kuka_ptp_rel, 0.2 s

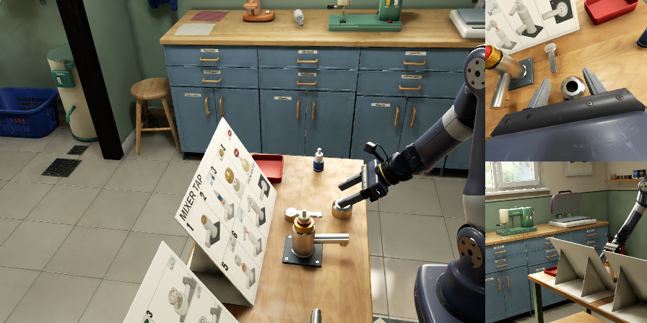R joints 69 23 125 89 43 43, 330 -275 873, 78 -11 -62, -14 -99 0, 65. Torso joints 410. Camera 501 655 1649, 9 -81 -58, -100 -7 -6

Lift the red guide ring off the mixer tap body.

PTP_REL {A1 -5.11, A2 -8.39, A3 -0.08, A4 -6.61, A5 -2.41, A6 13.46}
GRIP(54.6)
